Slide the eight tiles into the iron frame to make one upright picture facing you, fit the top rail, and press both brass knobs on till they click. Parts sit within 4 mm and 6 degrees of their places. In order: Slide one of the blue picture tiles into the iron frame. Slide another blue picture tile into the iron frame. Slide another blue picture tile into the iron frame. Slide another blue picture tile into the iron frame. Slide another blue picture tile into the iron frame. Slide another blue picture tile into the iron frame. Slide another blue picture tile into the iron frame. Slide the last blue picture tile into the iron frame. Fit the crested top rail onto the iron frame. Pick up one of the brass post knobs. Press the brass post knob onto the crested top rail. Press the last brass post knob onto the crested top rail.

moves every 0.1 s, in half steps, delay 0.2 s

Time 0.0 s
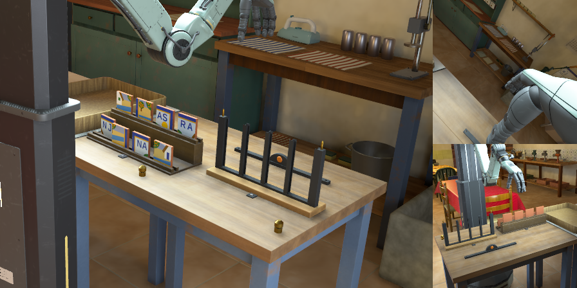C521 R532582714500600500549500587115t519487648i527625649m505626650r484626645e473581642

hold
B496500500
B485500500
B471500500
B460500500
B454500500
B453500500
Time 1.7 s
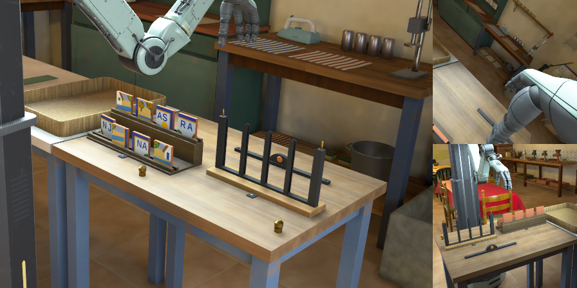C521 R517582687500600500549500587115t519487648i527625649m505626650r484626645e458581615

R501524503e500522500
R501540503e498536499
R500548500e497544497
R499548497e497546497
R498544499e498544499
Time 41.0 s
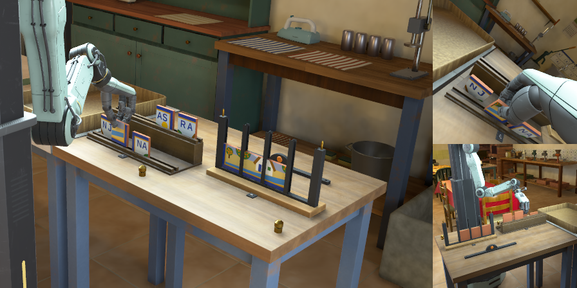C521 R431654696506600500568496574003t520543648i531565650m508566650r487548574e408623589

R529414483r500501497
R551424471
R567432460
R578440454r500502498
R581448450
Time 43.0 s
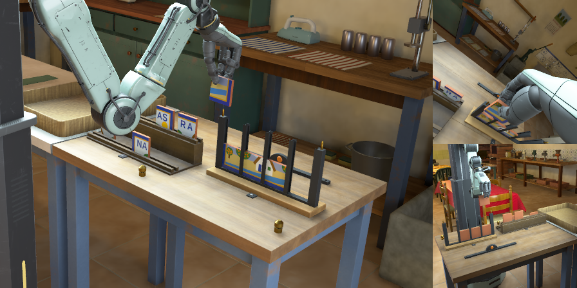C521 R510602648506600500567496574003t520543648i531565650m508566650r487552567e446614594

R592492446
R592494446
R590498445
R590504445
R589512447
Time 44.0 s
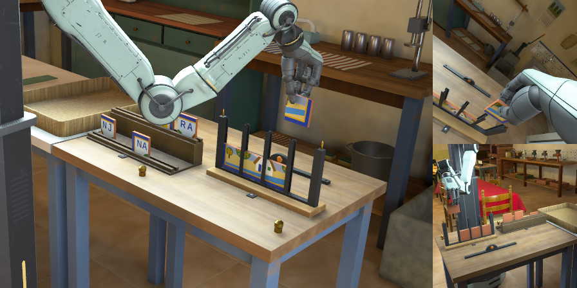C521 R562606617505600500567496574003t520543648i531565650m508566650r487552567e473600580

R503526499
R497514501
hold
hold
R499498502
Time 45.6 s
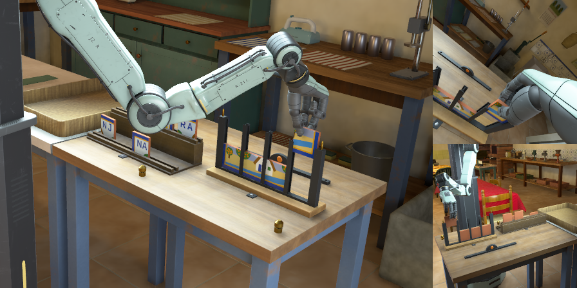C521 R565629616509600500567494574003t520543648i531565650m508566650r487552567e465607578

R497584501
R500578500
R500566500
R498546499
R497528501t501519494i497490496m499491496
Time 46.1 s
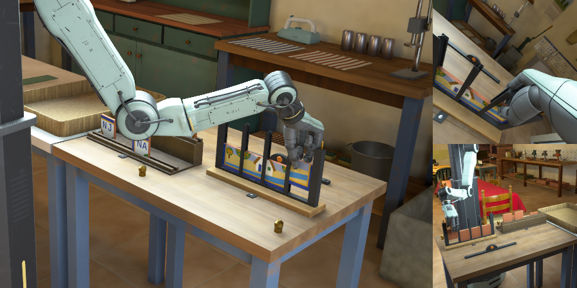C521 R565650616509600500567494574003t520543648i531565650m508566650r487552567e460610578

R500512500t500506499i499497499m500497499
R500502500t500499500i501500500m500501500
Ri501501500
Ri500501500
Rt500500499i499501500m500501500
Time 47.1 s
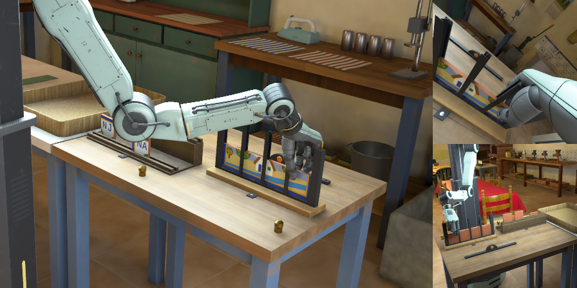C521 R565655616509600500567494574017t520537648i531572650m508573650r487551569e459611577

Rt500502500r500499506
Rr500498505
hold
hold
R500478500
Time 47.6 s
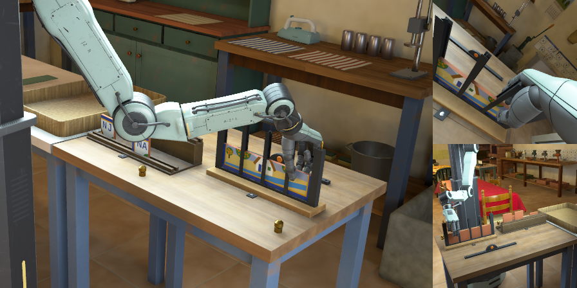C521 R565655616509600500567494574024t519534649i531578650m508578650r487549579e459611577

R500452500
R500424500
R498408499
R498404499
R497412503
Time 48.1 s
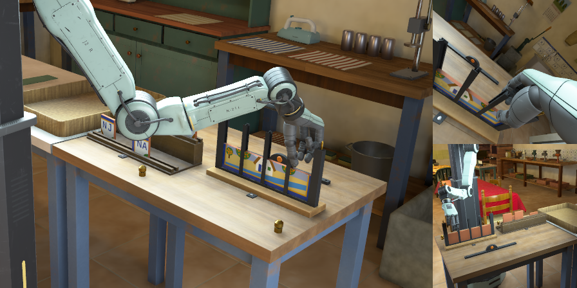C521 R565640616510600500567493574024t519535649i531578650m508578650r487548580e461609578

R484428509
R468442518
R442456532
R421466544
R412478549499500502500
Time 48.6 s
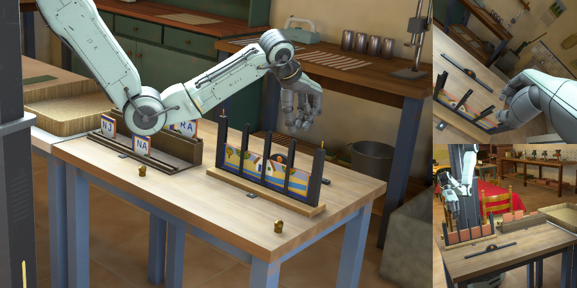C521 R557621620510600500567493574024t519535649i531578650m508578650r487548580e462609580

R410488551
R410496551
R410500551
R408504550
R408508550501500504500
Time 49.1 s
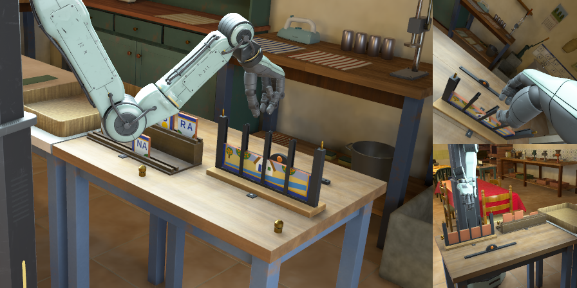C521 R535617633509600500567494574024t519535649i531578650m508578650r487548580e451614584

R410510551
R410512551
R410516549
R410518549
R410518549
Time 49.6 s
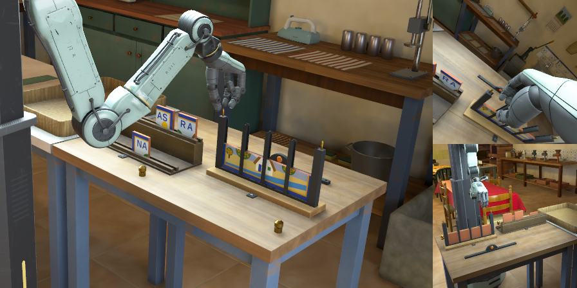C521 R507620648508600500567494574024t519535649i531578650m508578650r487548580e432621586

R412520549
R413526548
R413528548
R415530548
R416534546
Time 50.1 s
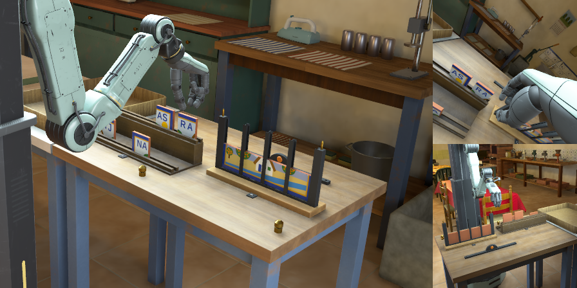C521 R485626660508600500567495574024t519535649i531578650m508578650r487548580e421623584

R416538546501500503500
R418542545
R424550541
R432556537
R450558527499500502500
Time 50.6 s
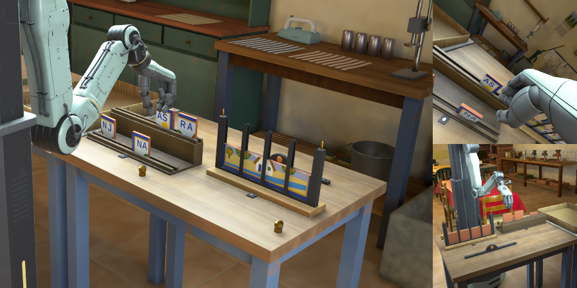C521 R461636673508600500567495574024t519535649i531578650m508578650r487548580e412624580

R471552515
R487538508
R495526502
R500514500
hold
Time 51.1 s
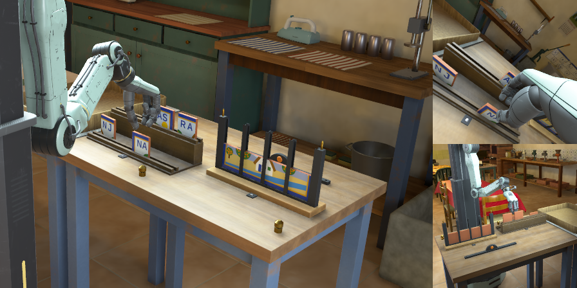C521 R451650679507600499568496574024t519535649i531578650m508578650r487548580e410625576

hold
R499518497t500502500i500497500m500498500
R499536497t500505500i500494500m500495500
R500538500i500494500m500495500
R500532500t500504500i500494500m500495500
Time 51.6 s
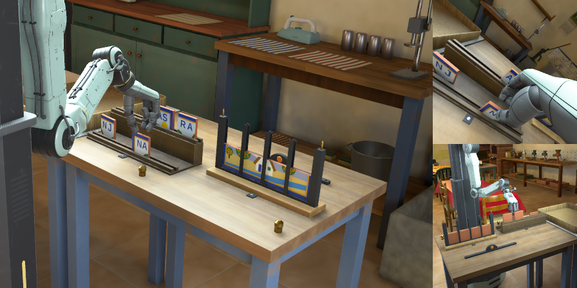C521 R451654679507600500568496574022t520536649i531576650m508577650r487548580e409625575

R500520500t500504500i500494500m500495500
R500506500t500504500i500494500m500495500
Rt500504500i500493500m500495500
Rt499500500i500497500m500495500
Rt500502499i499497499m500499499
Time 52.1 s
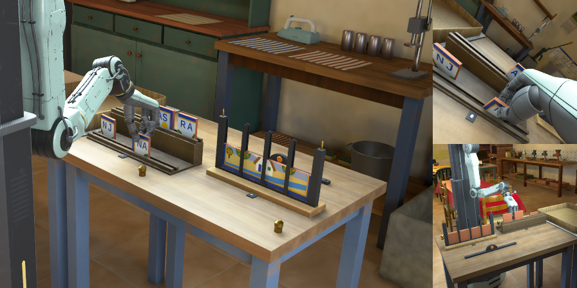C521 R451659679507600500568496574007t520542649i531567651m508569650r487548580e409625573

Rt501513496i498494497m500496497r500500498
Rt503524491i497490495m499492495r500500496
Rt503529488i497486494m499488494
R500496500t503527489r500500496
R500476500i497485494r500500497
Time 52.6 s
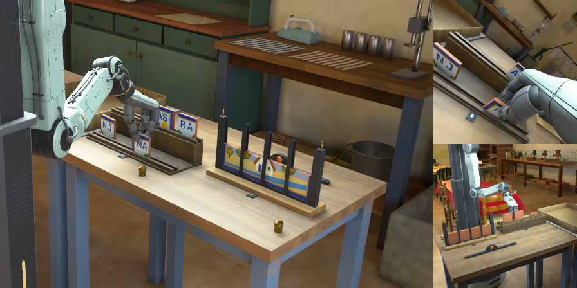C521 R451660679507600500568496574004t519543648i530566650m508567649r487548577e409625573

R505452498r500500497
R520428492r500501497
R538416488
R555414483r500501497
R565418479
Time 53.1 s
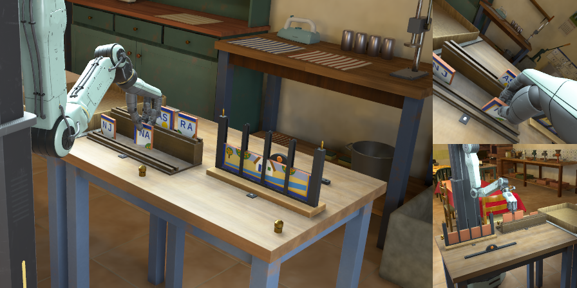C521 R454648677507600500567495574003t519544648i531565650m509567649r487549572e410625575

R570424476r500501497
R575430474
R578434473
R580438471t504526490r499502499
R582442472
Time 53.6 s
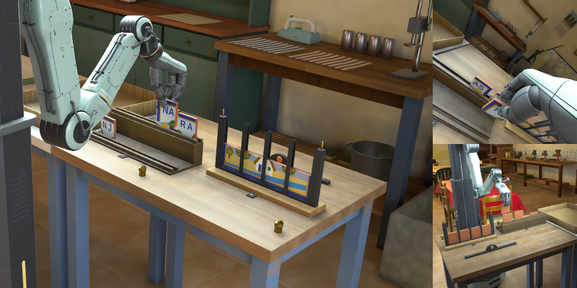C521 R473627671506600500567496574003t519544648i531565650m509567649r487550568e417623585

R585446471
R585450469
R587452470
R590460468
R590468468
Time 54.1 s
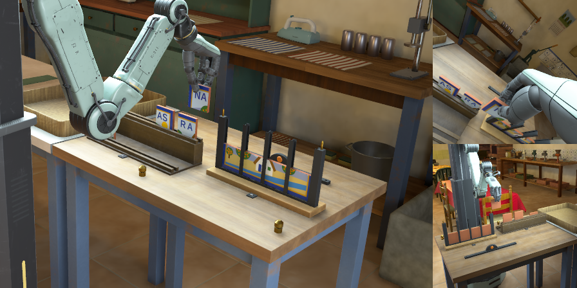C521 R499610662506600500567496574003t519544648i531565650m509567649r486552567e436617596

R582482472
R568498475
R547518483
R529530489
R515530495
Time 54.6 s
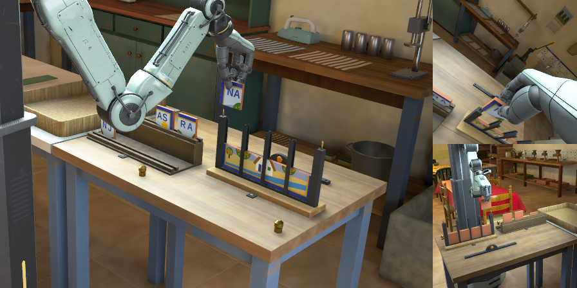C521 R519607655506600500567496574003t519544648i531565650m509567649r486552567e448613597

R505524498
R498514499
hold
hold
hold
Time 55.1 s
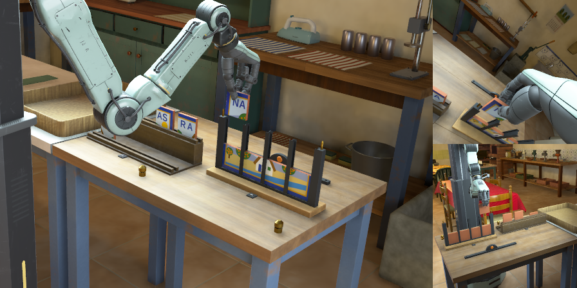C521 R521614653507600500567496574003t519544648i531565650m509567649r486552567e446614594

R499504502501502498500
R499510502501506498500
R497516501
R498524499
R500534500
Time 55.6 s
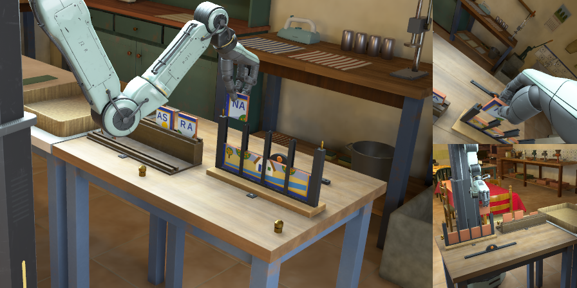C521 R521615654508600500569495572003t519544648i531565650m509567649r486552567e445615594

R500542500
R500552500
R500558500
R498552499
R499540497
